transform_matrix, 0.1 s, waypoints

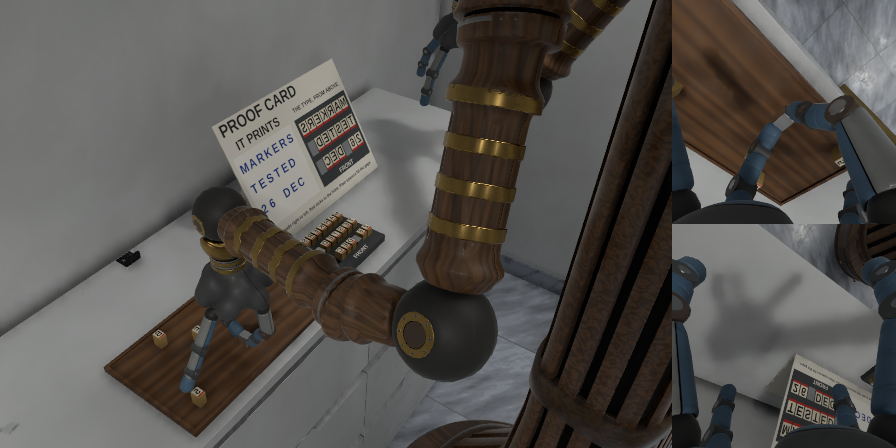R 568 -349 1122, 0 0 -100, 0 100 0, 195, tips 0 -110 179, 109 0 179, 0 109 179, -109 0 179. L 376 431 967, 2 -7 -100, -98 -21 0, 17, tips 0 18 179, 139 0 164, 0 -18 179, -139 0 164. Camera -300 833 1826, 58 -53 -62, -67 -74 1
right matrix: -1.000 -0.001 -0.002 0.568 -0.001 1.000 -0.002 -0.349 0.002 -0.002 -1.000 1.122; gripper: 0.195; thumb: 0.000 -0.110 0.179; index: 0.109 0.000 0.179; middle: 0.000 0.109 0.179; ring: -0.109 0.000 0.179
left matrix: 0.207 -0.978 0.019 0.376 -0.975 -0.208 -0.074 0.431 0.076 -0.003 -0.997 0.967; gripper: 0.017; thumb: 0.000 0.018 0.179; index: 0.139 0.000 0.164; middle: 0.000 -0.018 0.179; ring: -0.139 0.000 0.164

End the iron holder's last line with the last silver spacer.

right matrix: -1.000 -0.001 -0.002 0.568 -0.001 1.000 -0.001 -0.349 0.002 -0.001 -1.000 1.122
left matrix: 0.207 -0.978 0.015 0.386 -0.976 -0.208 -0.069 0.382 0.071 0.000 -0.998 0.977; gripper: 0.002; thumb: 0.000 0.016 0.178; index: 0.137 0.000 0.165; middle: 0.000 -0.015 0.178; ring: -0.141 0.000 0.162
